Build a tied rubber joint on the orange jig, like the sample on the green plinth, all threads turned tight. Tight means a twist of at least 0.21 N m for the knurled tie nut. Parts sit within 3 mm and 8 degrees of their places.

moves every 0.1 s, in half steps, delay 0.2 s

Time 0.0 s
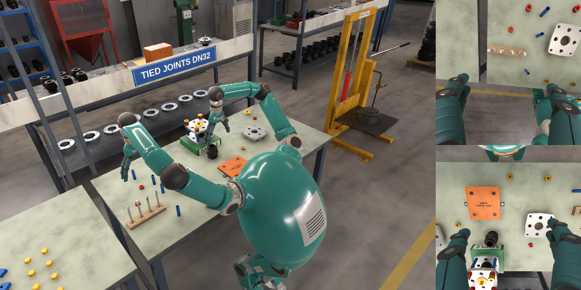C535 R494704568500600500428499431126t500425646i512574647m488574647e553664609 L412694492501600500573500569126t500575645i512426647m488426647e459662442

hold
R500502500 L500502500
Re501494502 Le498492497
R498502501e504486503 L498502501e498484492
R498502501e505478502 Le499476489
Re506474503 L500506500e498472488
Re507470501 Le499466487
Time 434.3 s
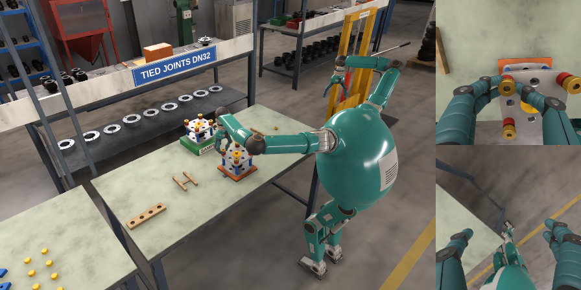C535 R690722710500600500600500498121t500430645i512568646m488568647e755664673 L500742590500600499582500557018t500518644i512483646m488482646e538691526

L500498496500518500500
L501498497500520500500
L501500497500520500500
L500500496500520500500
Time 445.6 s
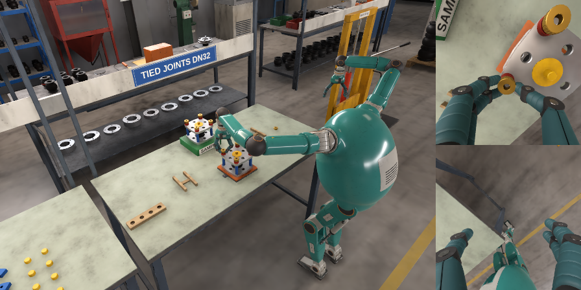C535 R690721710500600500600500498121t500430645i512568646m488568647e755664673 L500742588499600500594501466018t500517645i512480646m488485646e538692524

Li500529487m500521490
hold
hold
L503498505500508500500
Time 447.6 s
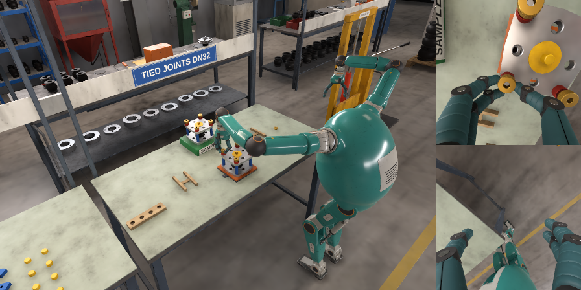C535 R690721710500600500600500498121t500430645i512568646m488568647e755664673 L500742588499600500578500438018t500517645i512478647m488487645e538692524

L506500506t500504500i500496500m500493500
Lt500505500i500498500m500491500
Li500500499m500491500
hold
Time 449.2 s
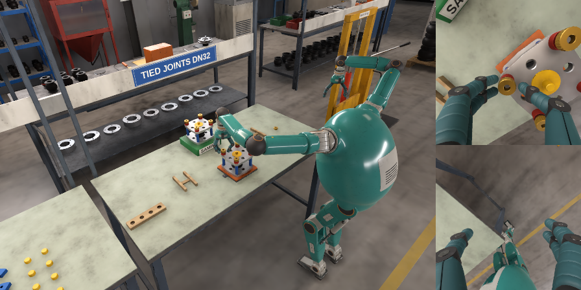C535 R690721710500600500600500498121t500430645i512568646m488568647e755664673 L500742589500600500600500494033t500525645i512475647m488475646e538691524

Lt500495500i500501500m500505500
Lt500499501
Lt500492498i500508498m500505499
Lt500480490i500519493m500515494
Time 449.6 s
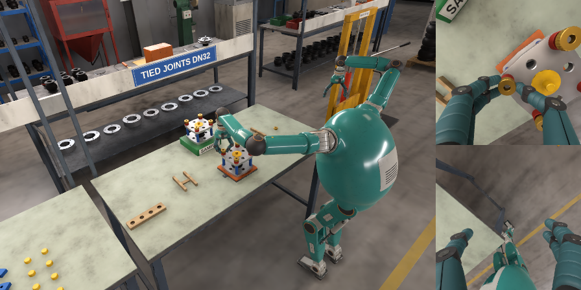C535 R690721710500600500600500498121t500430645i512568646m488568647e755664673 L500742589500600500600500494022t500519645i512480647m488481646e538691525

Lt500477488i500521491m500517492
Lt500476488i500522491m500519492
Lt500477489i500521492m500518493
hold
hold
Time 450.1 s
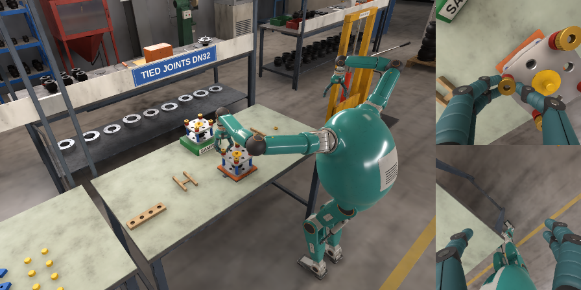C535 R690721710500600500600500498121t500430645i512568646m488568647e755664673 L500742589500600500600500494019t500518644i512481646m488483646e538691524

L500498500500506500500
L500498500500514500500
L500500500500518500500
L500500500500520500500t500474487i500524490m500520492
L500498500498520501500t500471485i500527489m500522491
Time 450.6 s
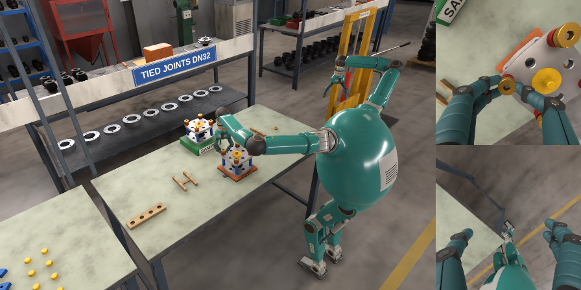C535 R690721710500600500600500498121t500430645i512568646m488568647e755664673 L500742589500600500599500487019t500518644i512481646m488483646e538691524

L501500502500520500500t500468482i500529487m500524489
L501500502500520500500
L501500502500520500500
L501500502500522500500
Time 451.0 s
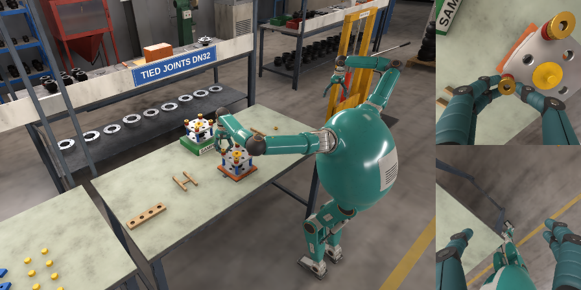C535 R690721710500600500600500498121t500430645i512568646m488568647e755664673 L500742589500600500597500474018t500518644i512481647m488484645e538692524

L502498503500520500500
L502498503500514500500i500531486m500520491
hold
hold
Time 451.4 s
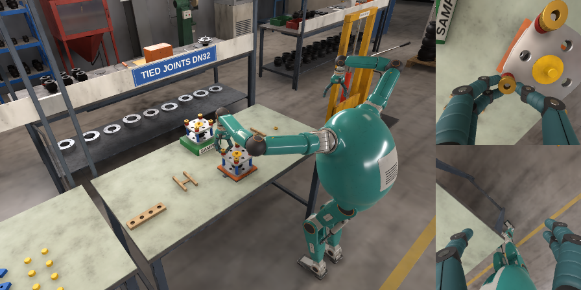C535 R690721710500600500600500498121t500430645i512568646m488568647e755664673 L500742588499600500592501462017t500517644i512480647m488486645e538692524

L503500505499508498500
L503500505499516498500
L503498505502520499500
L503498505502522499500
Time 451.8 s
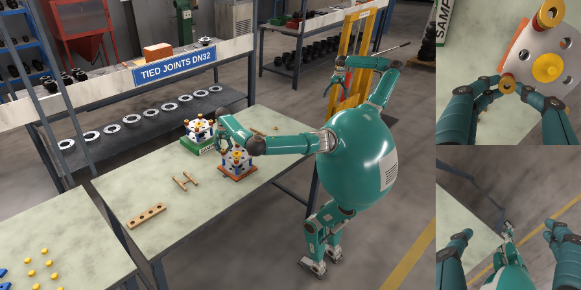C535 R690721710500600500600500498121t500430645i512568646m488568647e755664673 L500742588500600499591500458017t500517644i512480647m488486645e538692524

L505500504500522500500
L506500506500520500500
L504498507500520500500
L505498509500520500500i500533484m500516492
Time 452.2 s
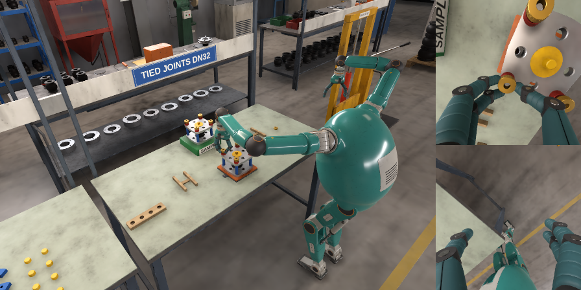C535 R690721710500600500600500498121t500430645i512568646m488568647e755664673 L500742588499600500584500445016t500517644i512479647m488488645e538692524

L507498508500514500500
hold
L507498508501502497500
hold
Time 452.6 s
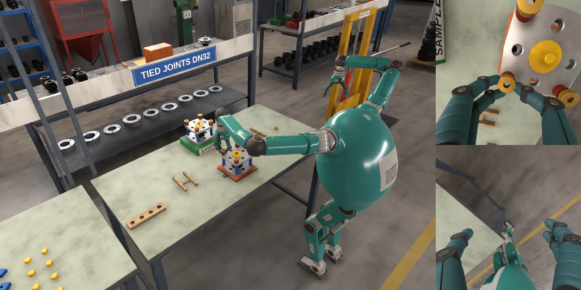C535 R690721710500600500600500498121t500430645i512568646m488568647e755664673 L499742588499600500578501437015t500516644i512479647m488489645e538692524

hold
Lt500476488i500526489m500511495
Lt500492497i500510498m500504499
Lt500501500i500499500m500499500
Lt500502500i500498500m500498500
Lt500503500i500497500m500497500
L507500508t500504500i500497500m500497500
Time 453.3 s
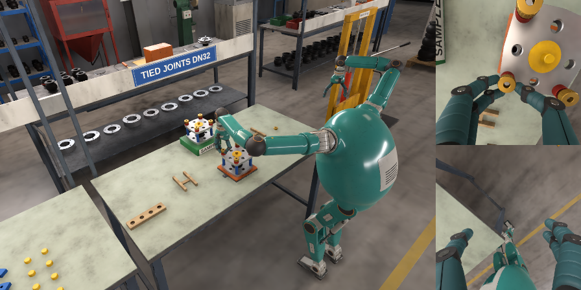C535 R690721710500600500600500498121t500430645i512568646m488568647e755664673 L500742588500600500578500437019t500518644i512477648m488487646e538692524

Lt500508500i500496499m500490500
Lt500508501i500498499m500488500
Lt500505501m500488500
Lm500493501
